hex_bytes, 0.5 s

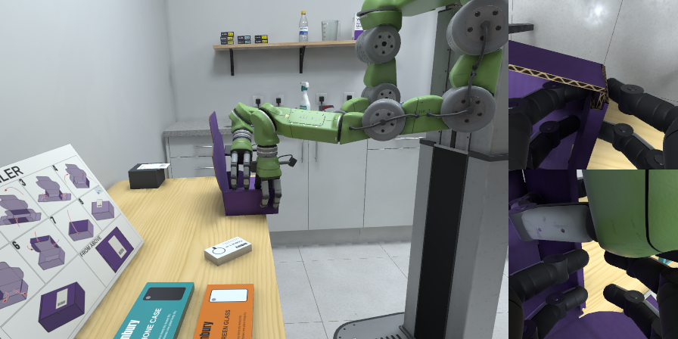R -52 308 972, -4 73 -68, 2 -68 -73, 12, tips 19 -11 143, 18 17 147, -18 16 146, -18 -13 144. L 28 368 971, -1 100 3, 25 3 -97, 8, tips 18 14 145, 18 -10 143, -18 -19 146, -18 5 140. Base. Camera 404, -1 26 97, 100 4 0

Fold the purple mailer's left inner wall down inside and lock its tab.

8048007FD80080080091380080080080080080080080080080080080088482178D8587FD65ED7A7FF84F8018007898148007AF7FF80088D822800800800
